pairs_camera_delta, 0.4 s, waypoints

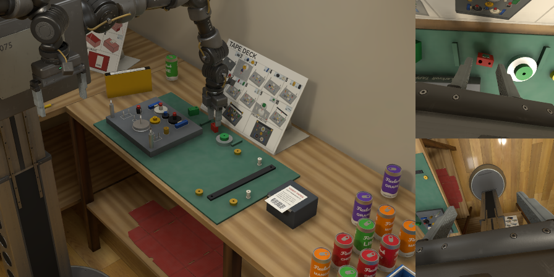R -359 -90 1534, 0 82 57, -72 40 -57, 110. L 26 -71 2340, 0 82 57, 49 50 -72, 44. Base. Camera 1335, 0 -82 -57

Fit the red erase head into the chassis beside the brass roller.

R: position x=+0 y=+0 z=+0 | L: position x=+0 y=+22 z=+15 rotation rx=+0.0 ry=+0.0 rz=-0.1 | base forward=+0 left=+0 turn_left=+0.0
